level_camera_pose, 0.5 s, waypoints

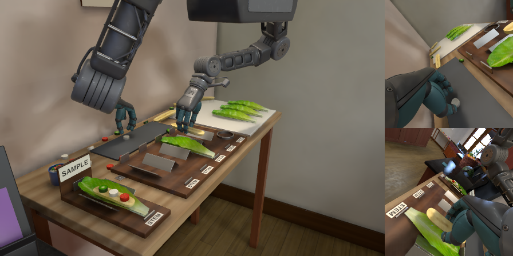R -9 378 961, -13 99 7, -50 -1 -87, 28, tips 15 26 124, 23 69 125, 7 69 125, -10 41 59. L -245 430 1067, 1 100 -1, -50 0 -87, 30, tips 15 -24 125, 24 -70 126, 7 -70 126, -10 -41 66. Base. Camera 479, 1 37 93, 100 -2 0
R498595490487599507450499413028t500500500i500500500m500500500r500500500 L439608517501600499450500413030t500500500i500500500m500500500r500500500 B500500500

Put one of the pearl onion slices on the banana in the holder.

R498594490487599507450499413013t500503499i500499500m500497499r500500501 L439616517500600500450500413031t500501500
